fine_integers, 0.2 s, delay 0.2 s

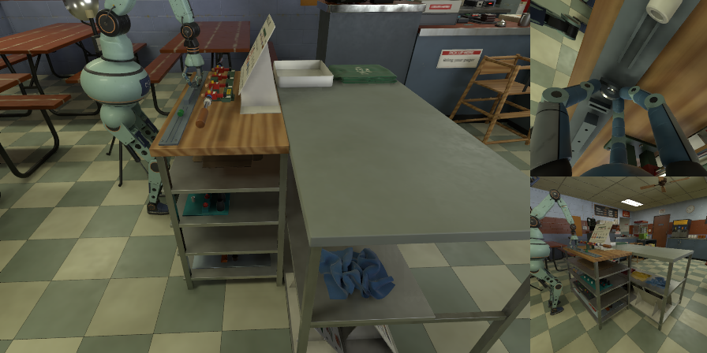R 357 -66 853, 0 0 -100, 100 1 0, 22, tips 0 -37 146, 9 5 147, -8 4 147. Base. Camera 662 -1657 1332, 3 83 -56, 100 -3 0
35746,-6645,85287,-22121,-22268,-18,2169,0,-3708,14635,877,510,14710,-815,449,14725,0,0,0

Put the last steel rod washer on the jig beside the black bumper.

35739,-6636,87576,-22114,-22263,-7,535,0,-3276,14534,187,79,14360,-143,121,14379,0,-3,0
